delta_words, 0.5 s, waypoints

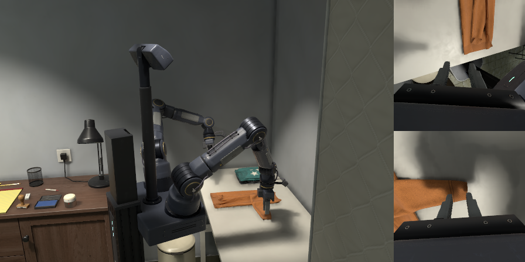R 320 896 1601, 0 100 0, 6 0 -100, 28. L 70 772 1964, 9 90 -43, -9 -43 -90, 39. Base. Camera 1702, -1 29 96, 100 3 0

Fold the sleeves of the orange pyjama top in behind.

R down 32 away 1 tipaway 0 L right 0 tipaway 0 open 1 B500500500
